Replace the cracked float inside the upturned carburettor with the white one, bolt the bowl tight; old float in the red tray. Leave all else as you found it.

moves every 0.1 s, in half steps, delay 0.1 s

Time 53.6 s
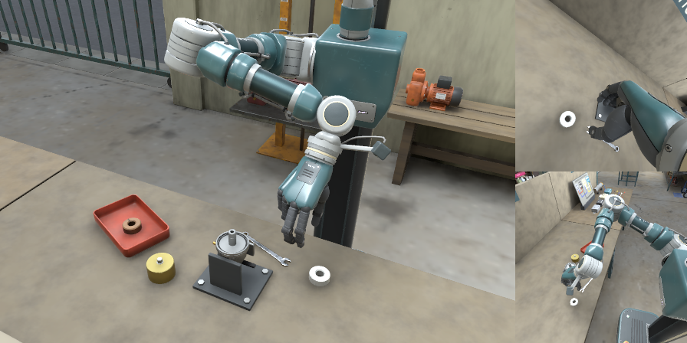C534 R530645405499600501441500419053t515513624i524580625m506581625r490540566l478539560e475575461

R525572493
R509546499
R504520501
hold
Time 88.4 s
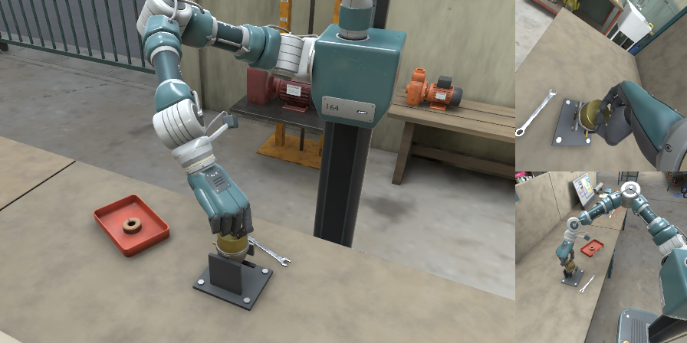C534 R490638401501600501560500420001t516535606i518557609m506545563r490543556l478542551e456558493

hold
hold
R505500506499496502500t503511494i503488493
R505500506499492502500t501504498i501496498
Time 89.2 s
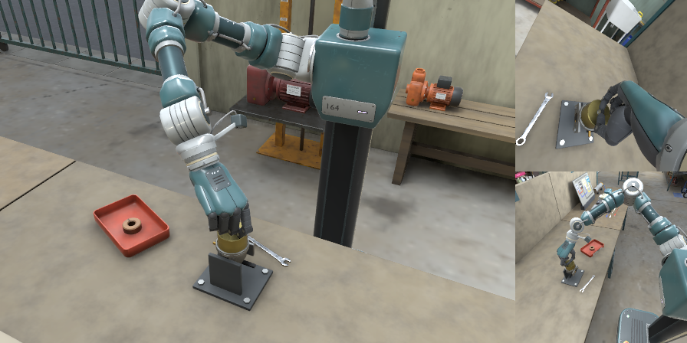C534 R490638402500600501568500427003t516534606i519559609m506545563r490543556l478542551e452566491

R504500499498384499500t500497500i499503499
R506500500499380497500t500499500i499503500
R508498502501378498500i499503500m500499503r500498502l500499502
R508500502500378500500t501500500m500499505r500498503l501498503e580526399
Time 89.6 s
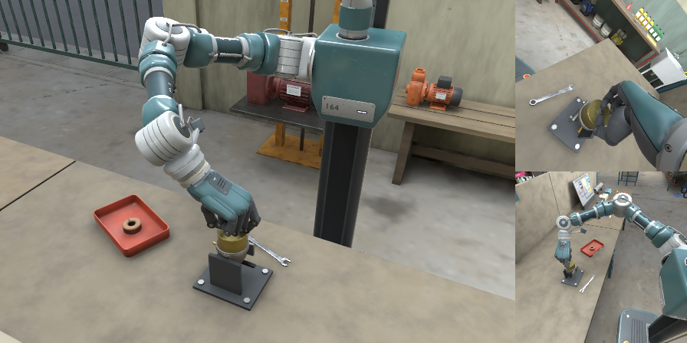C534 R490638401500600500600500496007t516531607i518562608m506545563r490543556l478542551e458579475

R507500504500378500500m500499505r500498503l500499502e590514407
R506500506499380502500i500500499m500499505r500498503l501498503
R506500506499380502500r500499503
R505500506499380502500m500500502l501499502e577498447
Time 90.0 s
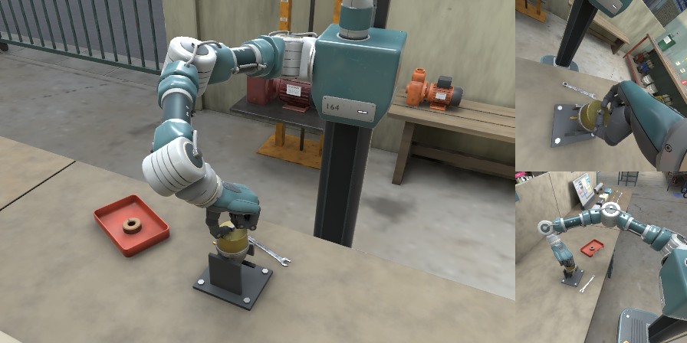C534 R491638402501600499570500572007t517531606i518563608m506543570r490540560l478540555e474581459

R503498505501378504500i500500501l500500501e570476463
R500498506499380504500r500501501l500500501e553460477
R500498506499380504500
R498500506499380502500r500500501
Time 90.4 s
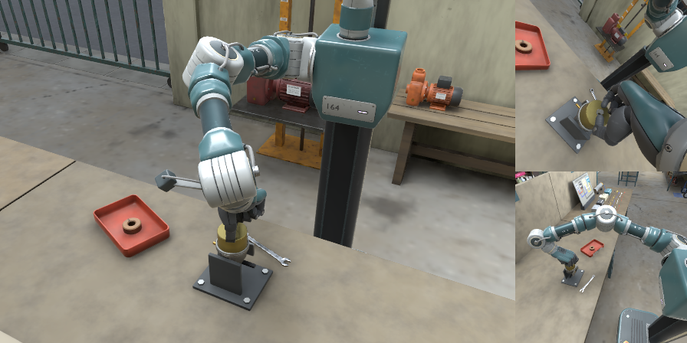C534 R492638403501600500494500600007t517531606i518563608m506543571r490541562l478539556e484575455

R499500504499380502500
R499500502499380502500e485454527
R497500501499380502500
R497500501500380500500
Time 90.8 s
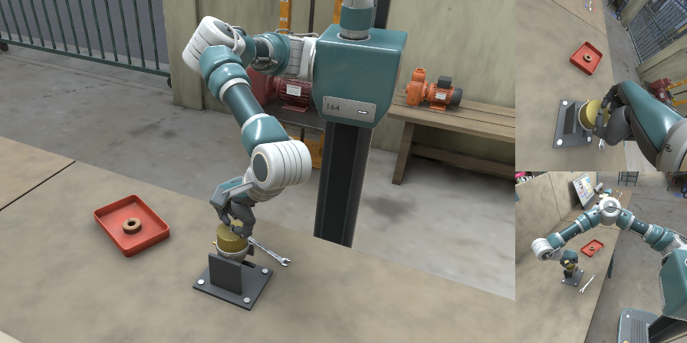C534 R491638403500600500422500562007t517531606i518563608m506543571r490540563l478539557e481566461

R497500501500380500500
R497498501500380500500
R500498500500380500500
R499498497500382500500
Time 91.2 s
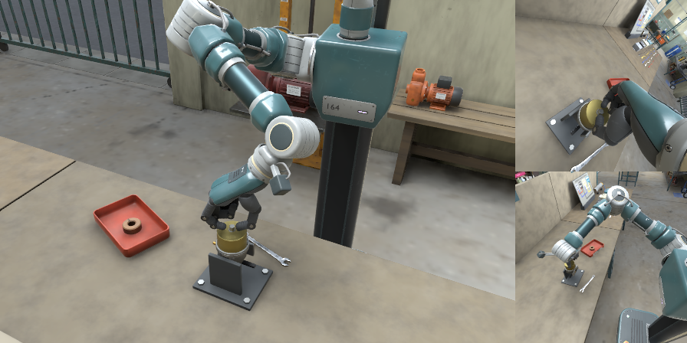C534 R490638403500600500401500484007t517531606i518563608m506543571r490540563l478539557e469561473

R499500497500382500500
R499498497500382500500
R501498498500386500500
R501500498498392499500e447530569
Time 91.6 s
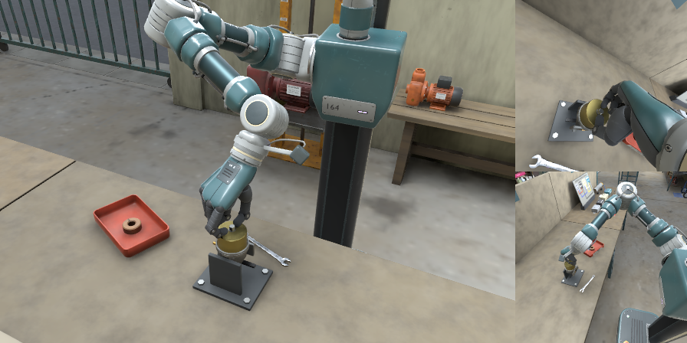C534 R489638403500600501445501416007t517531606i518563608m506543571r490540563l478539557e454565489

R503500499498404499500m500500502r500500502l500500502
R503498497501414498500
R503498497500420500500
R501498496498440499500
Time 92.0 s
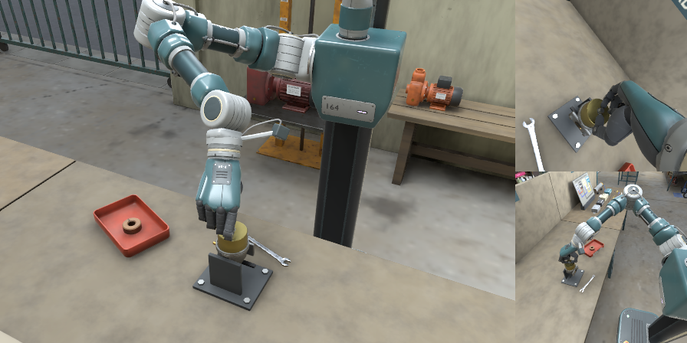C534 R490638402500600501507501400007t517531606i518563608m506543572r490540564l478539558e448570496

R502500501498470499500i500499499m500500501r500500501
Rl501500501
Rm500500501r500500501
R502498501
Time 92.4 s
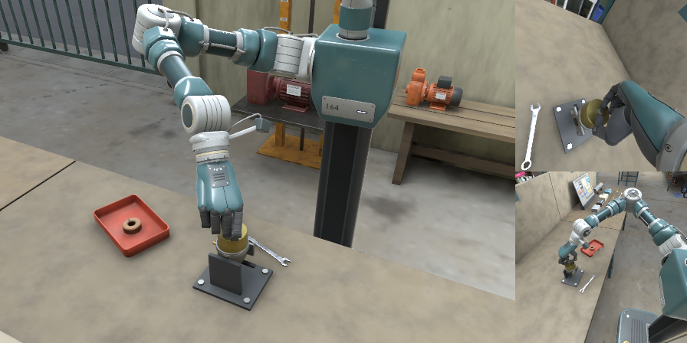C534 R490638402500600500527500404007t517531606i518563608m506543573r490540566l479539559e447573497

Rt500503500i500497500m500500501
Rt500505500i500495500
hold
Ri500495500
Rt500497500i500499500
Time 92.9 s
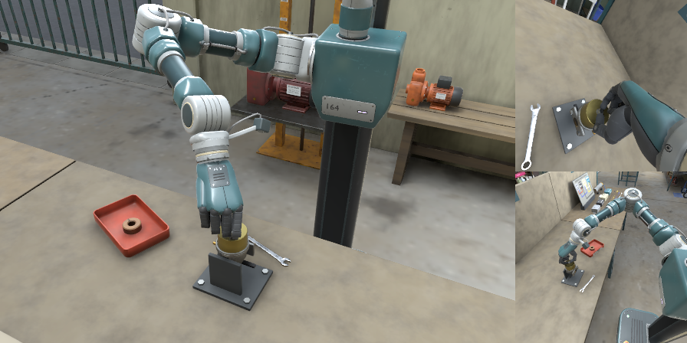C534 R490638402500600500527500404001t517535607i518558608m507543574r490540566l479539559e447573497

Rt501507495i502491495m500500498r500500499l500500499
Rt503516490i504484489m500500497r500500497l500500497
Rt503520487i505480485m500500497l501500497
R503500503500506500500m500500497r500500497
R503500505500532500500t503521486i505478484m500500497r500500497l501501498e503494497
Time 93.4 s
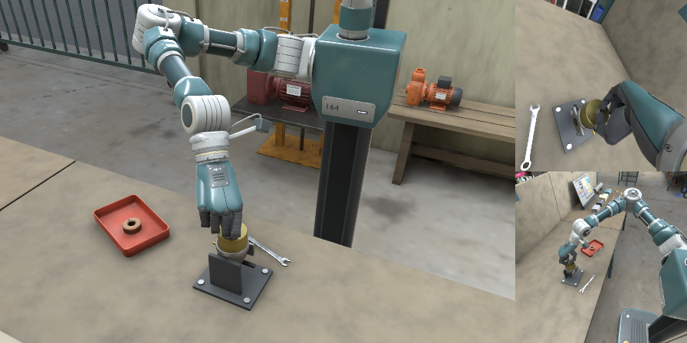C534 R489638402500600500525500403000t518536605i518558608m507543571r490540563l479539557e447572497

R503500505502558501500m500500497l500500498e501508490
R503500505502578501500t502520487m500500497r500500497l500500498e500524481
R503500505500594500500t502520486m500500497l500500498
R503500505499608502500m500500497r500501497l500501498
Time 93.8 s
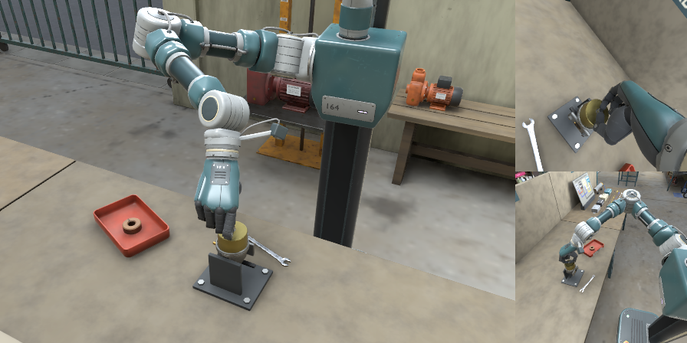C534 R489638402501600500477501403000t518537606i518558608m507543567r490540559l479539554e448574494

R505500506499614502500
R505500504500616500500m500501498l500501498
R505502504500616500500m500501498r499501498
R505502504502616501500e572490416
